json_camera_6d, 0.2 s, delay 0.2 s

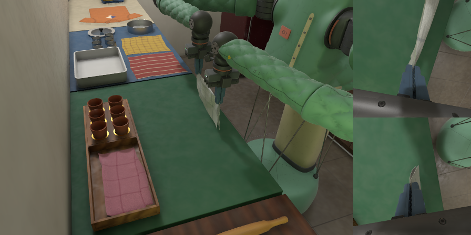R 93 -202 1173, 0 79 61, 96 -16 22, 2. L 155 -64 991, 0 79 61, 96 -16 21, 2. Base. Camera 709, 0 -79 -61
{"right": {"position": [0.093, -0.202, 1.173], "rotation": [-0.269, -0.587, 0.763, 0.963, -0.161, 0.215], "gripper": 0.002}, "left": {"position": [0.155, -0.064, 0.991], "rotation": [-0.268, -0.587, 0.764, 0.963, -0.161, 0.215], "gripper": 0.002}, "base": [0.000, 0.000, 0.000]}

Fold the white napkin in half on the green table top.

{"right": {"position": [0.044, -0.164, 1.186], "rotation": [-0.269, -0.588, 0.763, 0.963, -0.164, 0.213], "gripper": 0.004}, "left": {"position": [0.106, -0.025, 1.005], "rotation": [-0.266, -0.587, 0.765, 0.964, -0.163, 0.211], "gripper": 0.004}, "base": [0.000, 0.000, 0.000]}
